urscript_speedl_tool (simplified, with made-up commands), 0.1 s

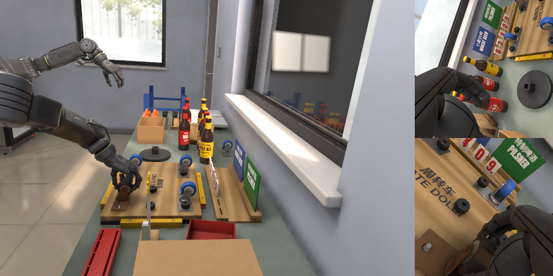R -232 434 780, 0 100 0, 99 0 11, 42, tips 13 12 104, 20 68 105, 6 66 105, -8 34 52, -18 33 47. L -422 195 1304, 20 95 24, -88 7 47, 50, tips 13 -8 105, 20 -71 106, 5 -71 105, -9 -34 56, -18 -33 50. Base. Camera 519, 2 31 95, 100 -6 0

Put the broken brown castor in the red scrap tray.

right: speedl(in_tool([-0.009, 0.000, -0.110, 0.00, 0.00, 0.00]), a=5)
right: rq_move(168)
right: set_thumb([0.000, 0.000, 0.000])
right: set_index([0.000, 0.000, 0.000])
right: set_middle([0.000, 0.000, 0.000])
right: set_ring([0.000, 0.000, 0.000])
right: set_little([0.000, 0.000, 0.000])
left: speedl(in_tool([-0.001, -0.001, -0.009, -0.05, 0.03, -0.04]), a=5)
left: rq_move(96)
left: set_thumb([0.000, 0.000, 0.000])
left: set_index([0.000, 0.000, 0.000])
left: set_middle([0.000, 0.000, 0.000])
left: set_ring([0.000, 0.000, 0.000])
left: set_little([0.000, 0.000, 0.000])
set_base([0.000, 0.000, 0.00])
